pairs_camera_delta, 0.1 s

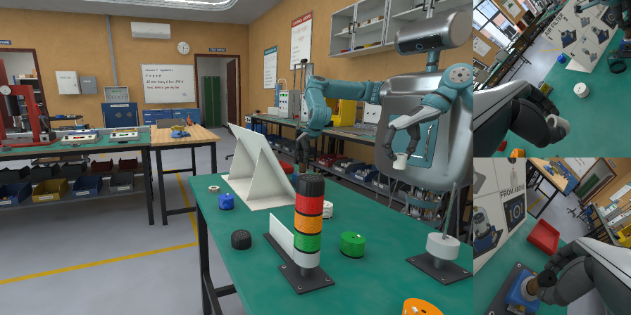R 285 6 1089, 2 97 25, -14 -24 96, 31, tips 14 23 125, 24 68 125, 6 69 126. L 452 -7 700, 2 97 24, 100 -1 -4, 22, tips 15 -29 124, 21 -63 125, 4 -67 125. Base. Camera 398, -2 -97 -25

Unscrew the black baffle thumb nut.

R: position x=+0 y=-1 z=+0 rotation rx=-0.1 ry=+0.9 rz=+0.3 grip=-14 thumb thumb_x=+2 thumb_y=+9 thumb_z=-3 index index_x=-1 index_y=-1 index_z=-1 middle middle_x=+0 middle_y=-3 middle_z=-2 | L: position x=+0 y=+0 z=+1 grip=-15 thumb thumb_x=+0 thumb_y=-9 thumb_z=-2 index index_x=+0 index_y=+4 index_z=-1 middle middle_x=+1 middle_y=+5 middle_z=-2 | base forward=+0 left=+0 turn_left=+0.0
